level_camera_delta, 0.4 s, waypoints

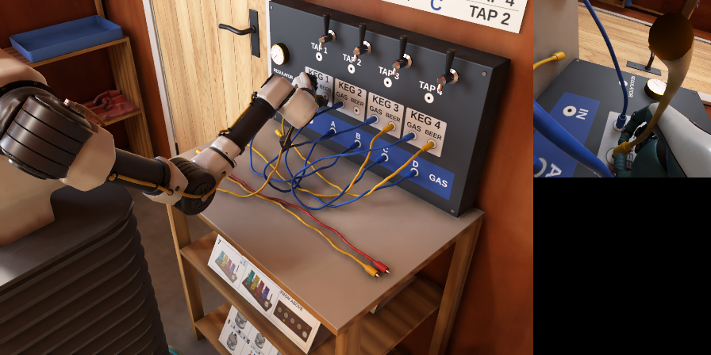R 118 589 1190, 70 37 62, -60 -17 78, 3, tips 17 33 107, 20 56 110, 6 45 63, -10 43 56, -22 42 51. Base. Camera 754, -2 58 81, 100 4 0

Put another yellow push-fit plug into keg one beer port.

R505500505499499501497t501510494i501488492m500500500r500500500l500500500 B500500500
